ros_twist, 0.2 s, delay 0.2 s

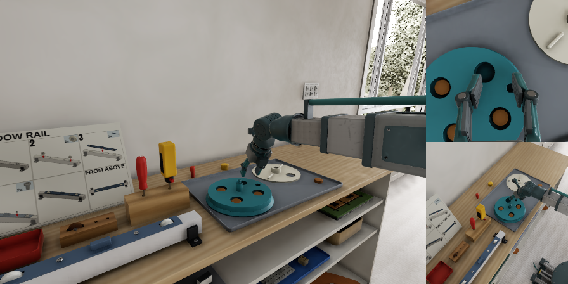R 763 -53 87, 52 -18 -84, -33 -94 0, 46. Base. Camera 191 469 397, 82 -52 -25, -54 -84 -1

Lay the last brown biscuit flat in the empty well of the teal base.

twist: {linear: {x: -0.076, y: -0.232, z: 0.000}, angular: {x: 0.00, y: 0.01, z: -0.35}}
gripper: {position: 0.046}
cmd_vel: {linear: {x: 0.000, y: 0.000}, angular: {z: 0.00}}
